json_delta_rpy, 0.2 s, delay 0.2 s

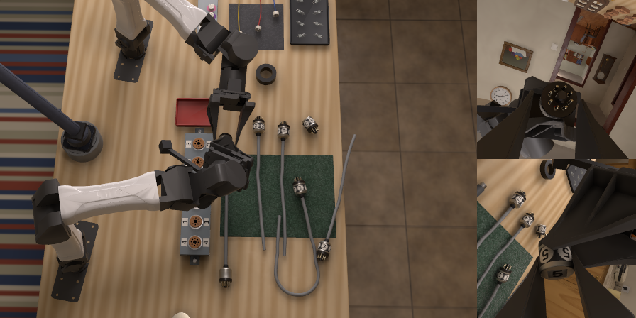R 389 -28 1049, 31 76 -56, 6 58 81, 30. L 387 -13 1045, 9 -98 -17, 98 12 -14, 45. Camera 523 -541 2390, -7 34 -94, 98 19 0

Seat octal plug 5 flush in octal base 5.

{"right": {"grip": 0.27}, "left": {"position": {"x": -3.7, "y": 12.3, "z": -3.3}, "rotation": {"roll": -0.1, "pitch": 0.0, "yaw": -0.4}}}
